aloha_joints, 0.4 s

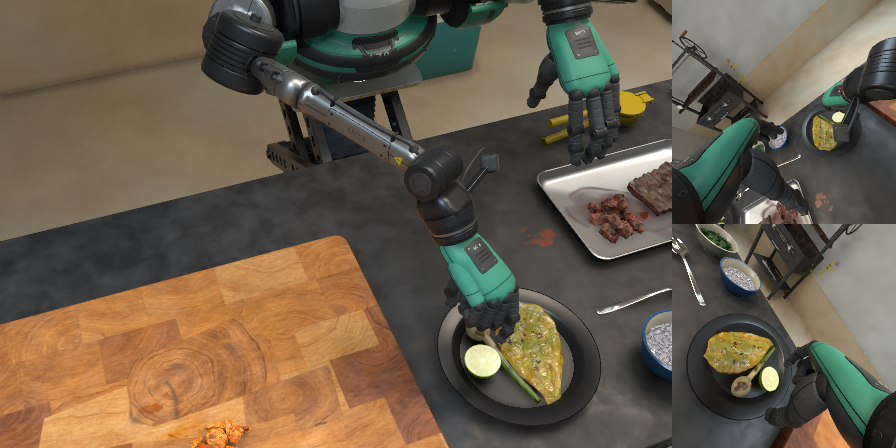R joints 133 20 -122 63 110 -48 12, 731 -93 97, 4 -8 -100, 90 43 0, 45, tips 15 6 125, 15 89 126, 6 43 75, -10 40 66, -21 39 59. L joints 130 23 -74 77 76 -97 51, 606 56 288, 0 0 -100, -100 0 0, 96, tips 15 12 123, 21 -106 124, 4 -106 125, -13 -107 122, -28 -104 102. Torso joints 137. Camera 1216 -484 935, -63 24 -74, 34 94 1
[2.260, 0.396, -1.298, 1.336, 1.320, -1.695, 0.896, 1.00, 0.015, 0.012, 0.123, 0.021, -0.106, 0.124, 0.004, -0.106, 0.125, -0.013, -0.107, 0.122, -0.028, -0.104, 0.102, 2.314, 0.343, -2.136, 1.093, 1.918, -0.830, 0.216, 0.47, 0.015, 0.006, 0.125, 0.015, 0.089, 0.126, 0.006, 0.043, 0.075, -0.010, 0.040, 0.066, -0.021, 0.039, 0.059, 0.137]

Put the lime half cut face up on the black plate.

[2.261, 0.395, -1.298, 1.334, 1.320, -1.695, 0.894, 1.00, 0.015, 0.012, 0.123, 0.021, -0.106, 0.124, 0.004, -0.106, 0.125, -0.013, -0.107, 0.122, -0.028, -0.104, 0.102, 2.523, 0.530, -2.157, 1.459, 1.850, -0.879, 0.382, 0.64, 0.015, -0.005, 0.124, 0.015, 0.099, 0.126, 0.006, 0.043, 0.075, -0.010, 0.040, 0.065, -0.021, 0.039, 0.059, 0.136]
